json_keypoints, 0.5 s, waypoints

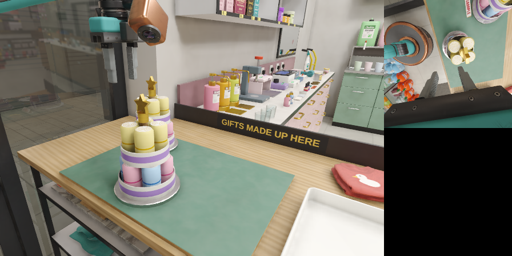R 568 85 359, 0 0 -100, 94 33 0, 48. Camera 384 -461 446, 53 76 -36, 82 -57 1
{"arm": {"points": [567.6, 84.2, 478.8, 535.9, 73.3, 358.7, 599.7, 95.9, 358.9]}}

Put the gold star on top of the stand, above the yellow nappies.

{"arm": {"points": [545.8, 71.3, 472.6, 514.0, 60.2, 352.6, 577.8, 82.9, 352.6]}}
